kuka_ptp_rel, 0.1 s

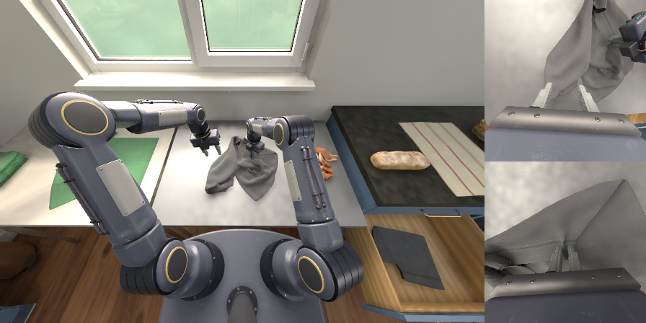R joints -17 73 -12 59 -10 53 65, 608 -61 372, 0 0 -100, -71 -71 0, 11. L joints 1 37 12 93 -22 54 22, 500 134 527, 0 -17 -98, 0 -98 17, 50. Torso joints 555. Base. Head 0 55. Camera 46 1 1111, 57 0 -82, 0 -100 0

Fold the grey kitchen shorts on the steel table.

R: PTP_REL {A1 -0.07, A2 -0.01, A3 0.00, A4 -0.02, A5 0.01, A6 0.06, A7 0.05}
R: GRIP(7.3)
